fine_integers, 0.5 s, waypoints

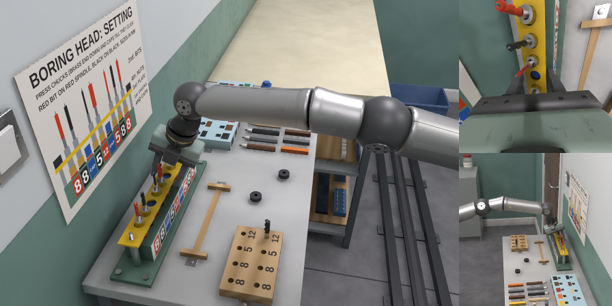R 844 -3 914, 35 -1 -94, -94 0 -35, 50. Base. Camera 526 683 1515, 19 -79 -59, -97 -22 -2
84396,-291,91419,-20252,20316,-3719,4998,0,0,0

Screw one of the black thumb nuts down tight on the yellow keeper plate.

82783,-402,95292,-20331,20212,-3704,4998,0,-25,0
